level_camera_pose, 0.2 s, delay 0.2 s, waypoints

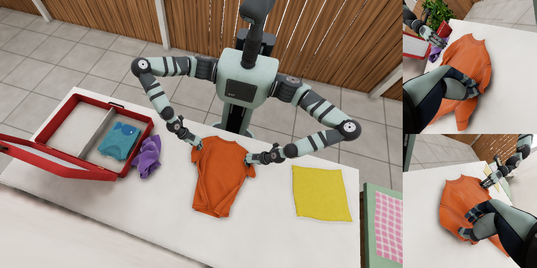R -35 1027 502, 1 100 0, 96 -1 -29, 24, tips 13 21 104, 17 58 105, 3 58 105, -10 58 102. L 257 1068 419, -1 100 0, 96 0 -28, 0, tips 13 -31 106, 20 -42 106, 4 -43 104, -11 -38 103. Base. Camera 1082, 0 87 48, 100 0 0
R491757376501600500596499471024t500500500i500500500m500500500r500500500 L564767355499600500596500472000t500500500i500500500m500500500r500500500 B500500500

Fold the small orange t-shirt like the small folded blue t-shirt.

R492766376501600499596499472025 L565768355500600500596500472000t503472487i496514494m501506498r500499500 B501500500
